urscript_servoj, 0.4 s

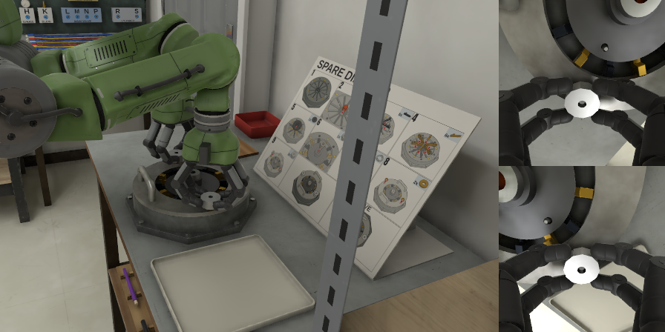R joints -18 -36 58 75 139 120 -166, 372 -102 60, 0 0 -100, 80 -60 0, 18, tips 19 -17 131, 18 16 131, -18 16 131, -18 -17 130. L joints -19 -8 8 109 127 139 168, 374 94 60, 0 -1 -100, -93 -38 0, 18, tips 18 17 130, 18 -17 130, -18 -16 130, -18 18 130. Torso joints 818. Base. Camera 112 -719 472, 43 79 -44, 89 -45 6
servoj([-0.3211, -0.6277, 1.0193, 1.3127, 2.4196, 2.1029, -2.8965]) # right
rq_move(219) # right
set_thumb([0.019, -0.017, 0.131]) # right
set_index([0.018, 0.016, 0.131]) # right
set_middle([-0.018, 0.016, 0.131]) # right
set_ring([-0.018, -0.017, 0.130]) # right
servoj([-0.3338, -0.1465, 0.1313, 1.9100, 2.2209, 2.4231, 2.9371]) # left
rq_move(219) # left
set_thumb([0.018, 0.017, 0.130]) # left
set_index([0.018, -0.017, 0.130]) # left
set_middle([-0.018, -0.016, 0.130]) # left
set_ring([-0.018, 0.018, 0.130]) # left
set_torso([0.818])
set_base([0.000, 0.000, 0.0000])

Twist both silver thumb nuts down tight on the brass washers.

servoj([-0.3241, -0.5907, 0.9442, 1.3739, 2.3979, 2.1344, -2.3386]) # right
rq_move(249) # right
set_thumb([0.019, -0.019, 0.131]) # right
set_index([0.018, 0.008, 0.131]) # right
set_middle([-0.018, 0.017, 0.131]) # right
set_ring([-0.018, -0.009, 0.131]) # right
servoj([-0.3322, -0.1732, 0.1847, 1.8741, 2.2268, 2.4158, 2.3632]) # left
rq_move(255) # left
set_index([0.018, -0.013, 0.130]) # left
set_middle([-0.018, -0.012, 0.130]) # left
set_ring([-0.018, 0.014, 0.129]) # left
